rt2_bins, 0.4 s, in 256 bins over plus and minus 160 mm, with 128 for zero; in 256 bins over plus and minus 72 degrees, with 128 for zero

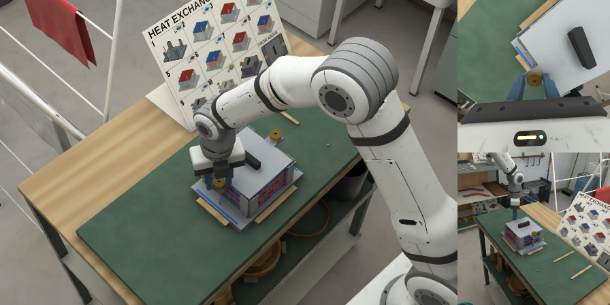R 554 97 975, 0 0 -100, -43 -90 0, 36. Base. Camera -12 539 2047, 46 -38 -80, -65 -76 -1

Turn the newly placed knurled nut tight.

0 129 128 128 127 128 213 172 128 128 128
